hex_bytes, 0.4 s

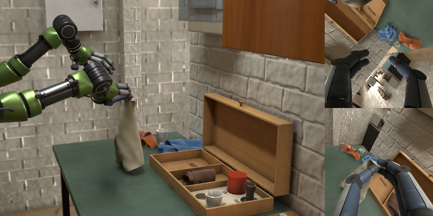R -126 294 1465, 55 25 80, 75 -57 -34, 0, tips 0 -5 145, 12 4 147, -12 2 147. L -215 238 1631, 78 61 14, -55 55 63, 44, tips 0 31 145, 12 -30 147, -12 -30 146. Base. Camera 586, 0 23 97, 100 0 0

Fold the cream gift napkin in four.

82991A75680A812656FFF8008008008008008008008008008CD8847FC91E8D649AA51800800800800800800800800800800800800
